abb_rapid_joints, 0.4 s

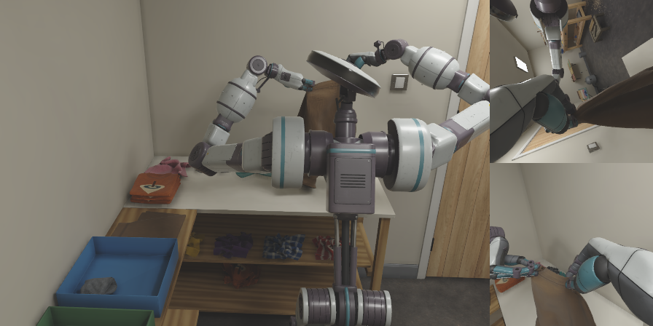R joints 130 55 -77 107 109 -51 39, 692 -67 1348, -12 61 -78, 89 42 18, 0, tips 21 49 154, 29 68 155, 5 63 154. L joints 84 39 -20 113 112 -74 -98, 660 83 1320, 65 -68 -34, 72 69 1, 0, tips 21 -46 154, 31 -64 155, 6 -60 154. Torso joints 448. Base. Camera -1295 239 1815, 91 6 -41, 6 -100 0
T_ROB_R: MoveAbsJ [129.6,54.9,-77.1,106.7,109.4,-51.4,38.9], vmax, fine, tool0;
T_ROB_R: g_MoveTo 0.0;
T_ROB_R: Set_thumb [21.3,49.4,154.3];
T_ROB_R: Set_index [29.0,68.5,155.5];
T_ROB_R: Set_middle [5.3,62.7,154.5];
T_ROB_L: MoveAbsJ [83.7,39.4,-19.8,113.1,111.5,-73.7,-98.2], vmax, fine, tool0;
T_ROB_L: g_MoveTo 0.0;
T_ROB_L: Set_thumb [21.2,-45.8,153.9];
T_ROB_L: Set_index [31.2,-64.3,155.5];
T_ROB_L: Set_middle [5.9,-60.0,153.5];
Set_torso [448.1];
Set_base [0.0,0.0,0.0];

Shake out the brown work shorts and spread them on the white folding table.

T_ROB_R: MoveAbsJ [137.7,53.7,-80.4,111.5,92.7,-55.4,51.4], vmax, fine, tool0;
T_ROB_R: g_MoveTo 0.2;
T_ROB_R: Set_thumb [25.3,86.2,137.7];
T_ROB_R: Set_index [28.8,44.2,144.6];
T_ROB_R: Set_middle [6.7,51.2,148.1];
T_ROB_L: MoveAbsJ [82.5,39.9,-19.9,114.6,109.8,-72.3,-97.1], vmax, fine, tool0;
T_ROB_L: Set_thumb [25.8,-81.6,138.2];
T_ROB_L: Set_index [27.8,-38.2,143.7];
T_ROB_L: Set_middle [6.9,-52.0,148.9];
